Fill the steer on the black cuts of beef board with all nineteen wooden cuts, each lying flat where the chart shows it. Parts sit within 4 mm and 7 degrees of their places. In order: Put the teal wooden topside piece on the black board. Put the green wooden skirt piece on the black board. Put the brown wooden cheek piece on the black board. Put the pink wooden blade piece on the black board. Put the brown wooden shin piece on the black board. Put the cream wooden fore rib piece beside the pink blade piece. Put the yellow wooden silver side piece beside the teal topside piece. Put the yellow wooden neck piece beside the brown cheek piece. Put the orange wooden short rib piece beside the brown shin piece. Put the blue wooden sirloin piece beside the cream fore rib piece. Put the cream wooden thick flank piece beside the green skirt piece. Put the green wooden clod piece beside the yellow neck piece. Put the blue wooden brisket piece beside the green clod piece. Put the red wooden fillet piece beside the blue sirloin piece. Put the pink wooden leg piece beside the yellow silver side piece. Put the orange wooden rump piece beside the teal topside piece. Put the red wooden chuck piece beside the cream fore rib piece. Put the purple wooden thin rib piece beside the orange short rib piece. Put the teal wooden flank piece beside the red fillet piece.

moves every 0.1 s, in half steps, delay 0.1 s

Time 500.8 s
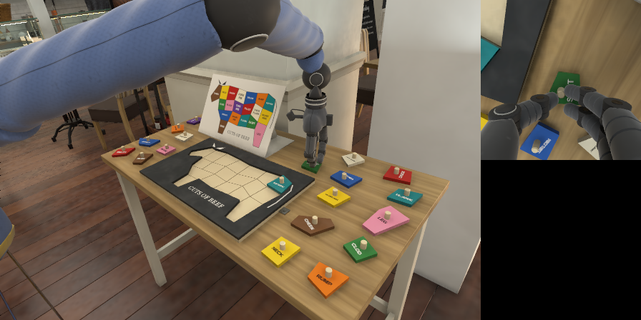C530 R548625458500600500545500590006t500486677i515514679m485514678e499505364

Ri500499499m500495500
Rm500495500
Rt500503499i500497499m500500499
Rt500506498i500494498m500499499
hold
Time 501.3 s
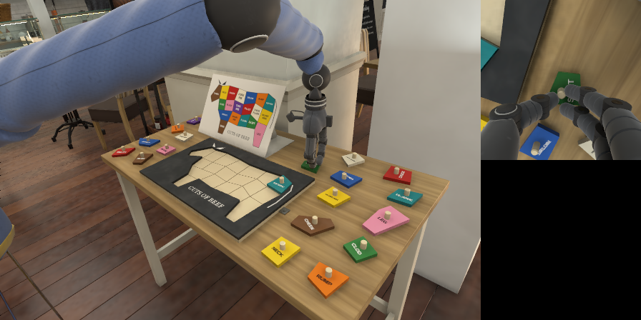C530 R547625458500600500545500590003t500486677i515514679m485509678e499505364

R498488499
R499480497
R499466497e495482509
R498458499e490466513
R497460498e493474512
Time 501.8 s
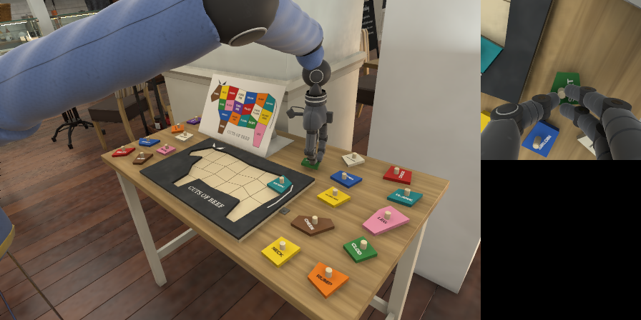C530 R548621458500600500545500590002t500487677i515514679m485509677e498502364

R496472500
R499484497
hold
hold
hold
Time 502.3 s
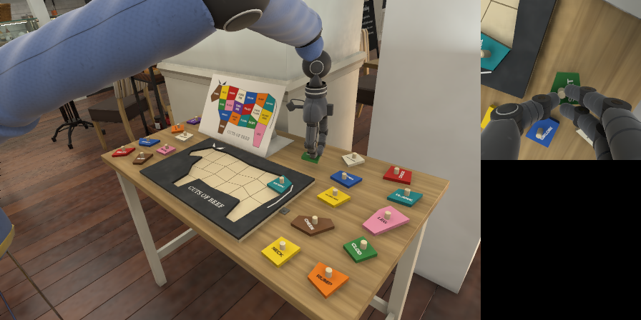C530 R548617458500600500545500590002t500487677i515514679m485509677e497498364

R493490496500494500500
R488482493500488500500
R477474488500472500500
R464470483500456500500
R451476477500440500500
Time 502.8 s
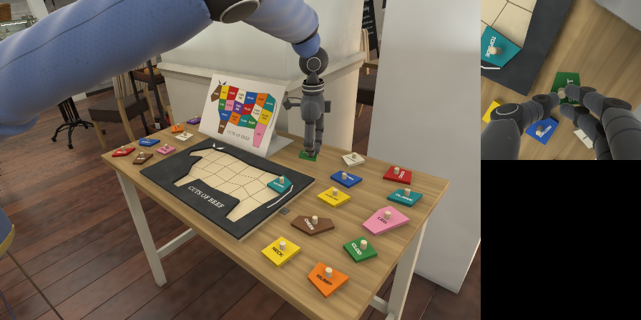C530 R544613456500600500531500595002t500487677i515514679m485509677e496495363

R445486474502432501500
R444494473502430501500
R445496472502430501500
R445496472501430503500
R444496473501430503500
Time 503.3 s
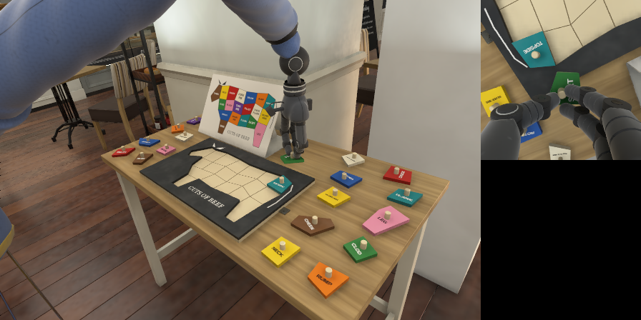C530 R530611450500600501470499595002t500487677i515514679m485509677e490483355

R444496473501428503500
R442496472501428503500
R444496473501430503500
R443496475501430503500
R445496474501430503500
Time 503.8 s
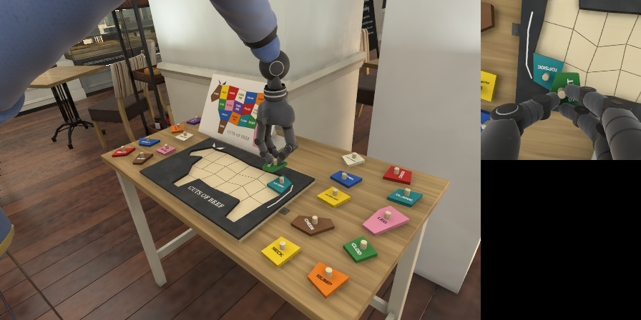C530 R514611443498600500415498553002t500487677i515514679m485509677e483471350

R444498473499428502500
R444498473499428502500
R442496472498428503500
R444496473498430503500
R444498473499430502500
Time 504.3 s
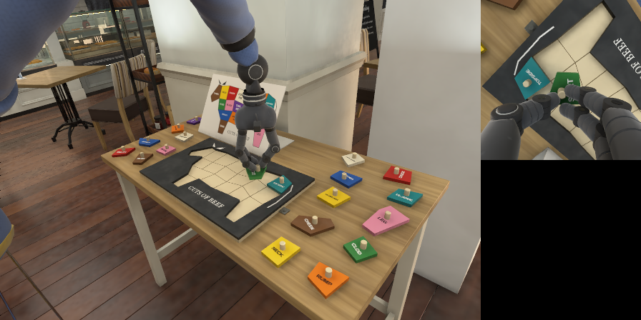C530 R500611436497600498401497490002t500487677i515514679m485509677e477462349

R445498474499432502500
R447496475499434502500
R457500481500448500500
R469506486500464500500
R482522491501480503500
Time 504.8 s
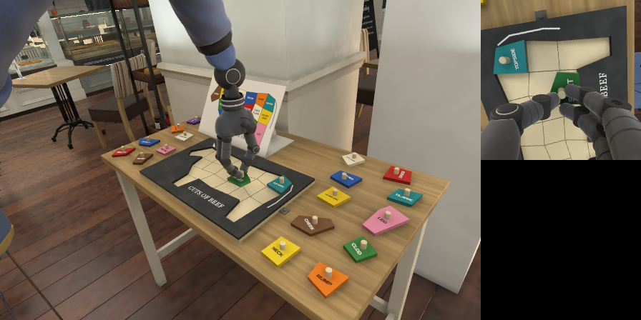C530 R488612431499600496418497442002t500487677i515514679m485509677e473456348

R493532496
R498530499
R498518499
R498506499
hold
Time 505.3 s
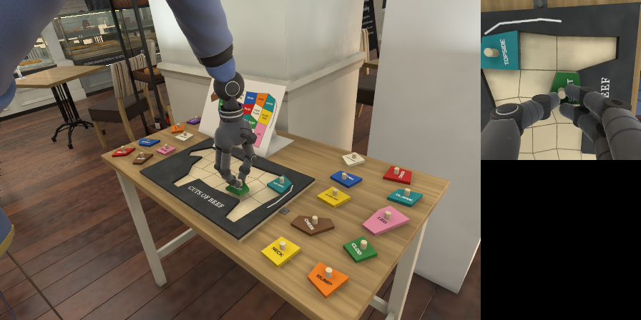C530 R488619430498600496420496440002t500487677i515514679m485509677e476460350

hold
R498502499
R498506499
R498510499
R498512499
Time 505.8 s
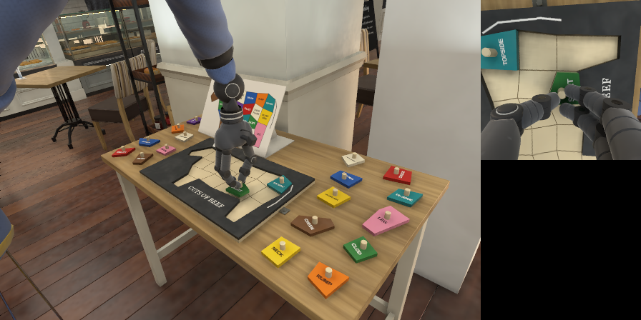C530 R488620430498600496420496440002t500487677i515514679m485509677e476460350

R498510499
R498508499
hold
R498500499
R498498499
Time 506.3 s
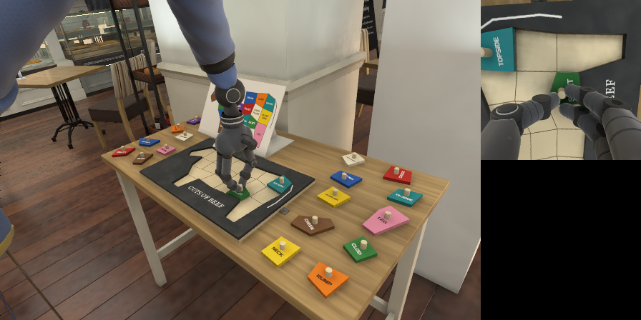C530 R488623430498600496420496440002t500487677i515514679m485509677e478462351

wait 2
Rt500502499i500497499
Rt500501500i500499500
Rt500498500i500502500m500502500
Rt500497500i500503500m500503500
Rt500496500i500504500m500505500
Rt500492500i500507500m500509501
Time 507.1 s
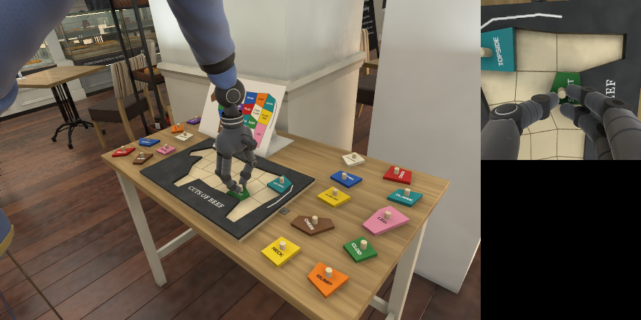C530 R488623430498600496420496440005t500485677i515516679m485510677e478462351

Rt500492500i500505500m500510501
Ri500503499
Rm500505500
hold
R498490499
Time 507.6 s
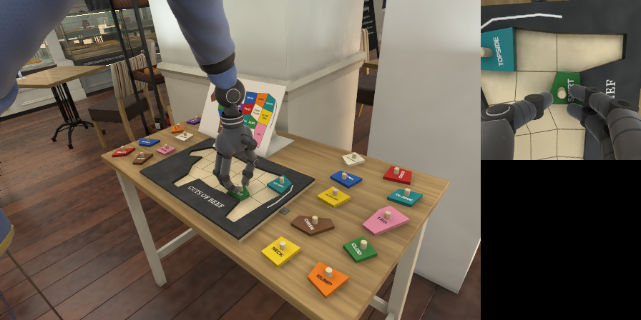C530 R488623430498600496420496440023t500477677i515522678m485521678e478462351

R498476499
R504458493
R516444481
R539446465
R566464444
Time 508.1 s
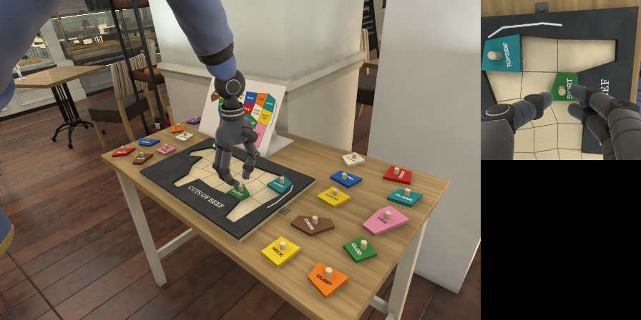C530 R489616429498600497420496440023t500476677i515522678m485522678e474458348

R584484429503500499500
R594494421
R599496417502500497500
R598496419502500497500
R595498419502500497500
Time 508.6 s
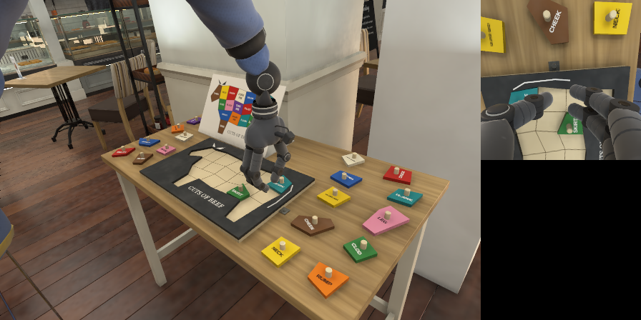C530 R511611412498600498420498440023t500476677i515522678m485522678e468454338

R591500426502500497500
R575512438
R552532456
R529540475
R511532493
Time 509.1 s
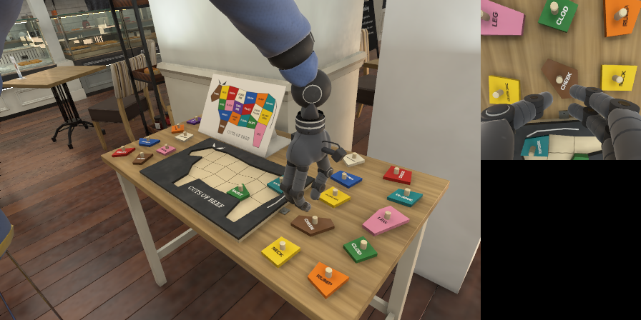C530 R532615394499600500420499440023t500476677i515522678m485522678e469456334

R500518500
R496506500
R496498500501500498500
hold
hold
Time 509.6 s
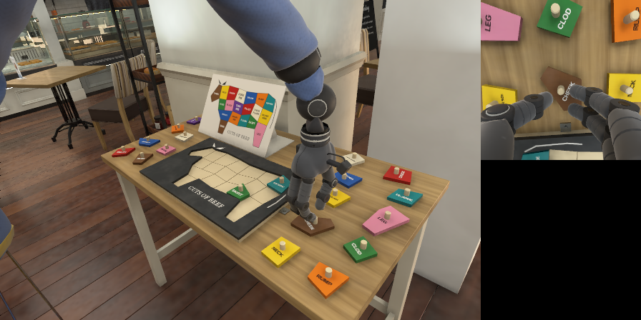C530 R534620393500600500420500440023t500476677i515522678m485522678e471459334

hold
hold
R499498502
hold
R499498502
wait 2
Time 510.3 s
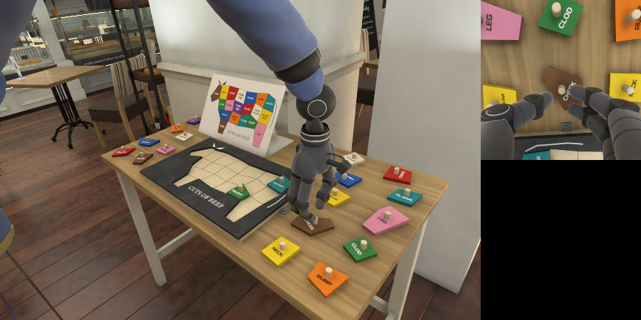C530 R534620394500600500420500440023t500476677i515522678m485522678e471459334

R497504501t500505500i500496500m500496500
R497510501t500506500i500495500
R497518501t500506500i500495500m500496500
R497520501t500506500i500495500m500495500
R496516502t500506500i500495500
R497510501t500506500i500495500m500495500
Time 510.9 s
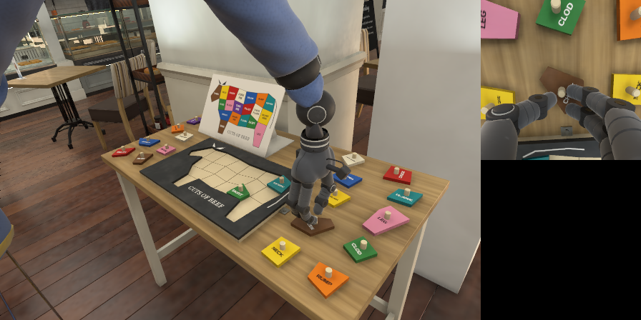C530 R534624394500600500420500440011t500483677i515517678m485518678e473461335

R497504501t500506500i500498500m500495500
Rt500501499i500500499m500495500
Rm500495500
Ri500499499m500495500
Rt500504499i500497500m500500499
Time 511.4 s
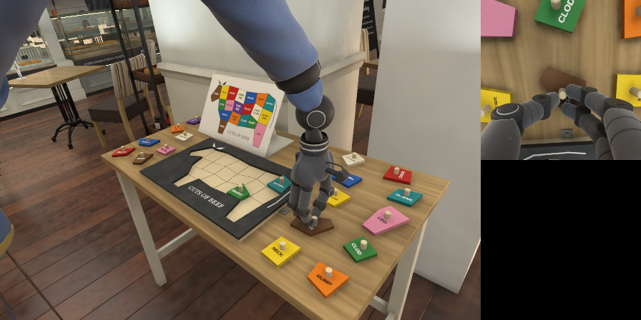C530 R534626394500600500420500440004t500487677i515516678m485510678e474462335

R498496499t500506498i500496499m500500499
R498488499
R498480499i500495498
R497468501t500504499
R497460501
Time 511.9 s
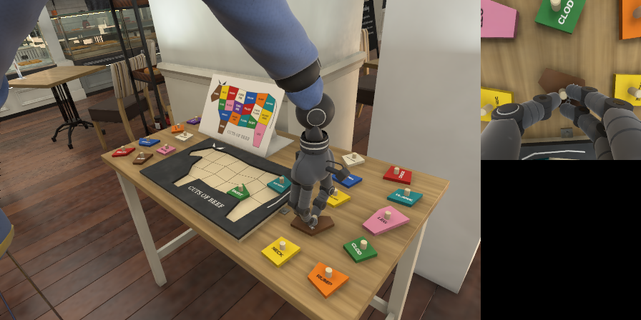C530 R534624394500600500420500440001t500489676i515516679m485509677e473461335

R497462501
R498472499
hold
R500494500
hold
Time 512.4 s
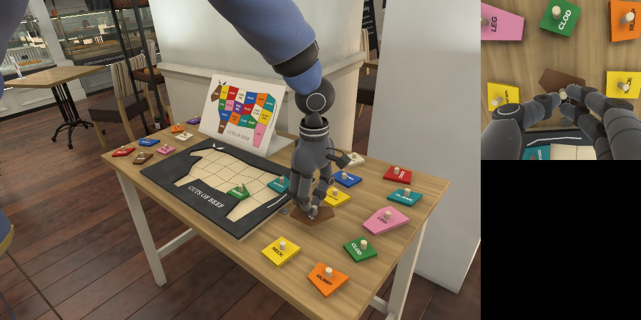C530 R534617394500600500420500440001t500489677i515516679m485509677e470457334

hold
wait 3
R496496500
hold
hold
hold
